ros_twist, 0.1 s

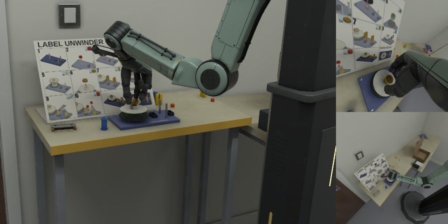R 551 77 945, 0 0 -100, 41 -91 0, 45, tips 19 24 149, 31 88 150, 8 88 150, -13 48 80. Base. Camera -688 893 1372, 75 -59 -31, -61 -79 4

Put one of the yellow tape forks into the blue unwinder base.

twist: {linear: {x: 0.002, y: 0.002, z: 0.049}, angular: {x: 0.00, y: 0.00, z: 0.00}}
gripper: {position: 0.045}
thumb: {thumb_x: 0.000, thumb_y: 0.000, thumb_z: 0.000}
index: {index_x: 0.000, index_y: 0.000, index_z: 0.000}
middle: {middle_x: 0.000, middle_y: 0.000, middle_z: 0.000}
ring: {ring_x: 0.000, ring_y: 0.000, ring_z: 0.000}
cmd_vel: {linear: {x: 0.000, y: 0.000}, angular: {z: 0.00}}
